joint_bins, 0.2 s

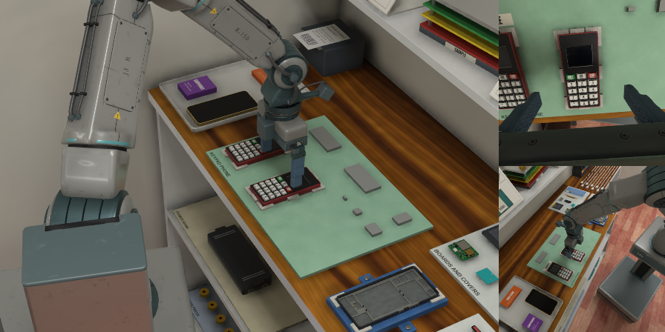R joints 16 42 -41 110 40 43 -6, 385 -353 81, 0 0 -100, -96 -28 0, 110. Torso joints 566. Base. Camera -818 -54 1094, 76 -15 -64, -19 -98 0

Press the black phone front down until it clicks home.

109 111 114 143 120 131 136 255 128 128 128 128
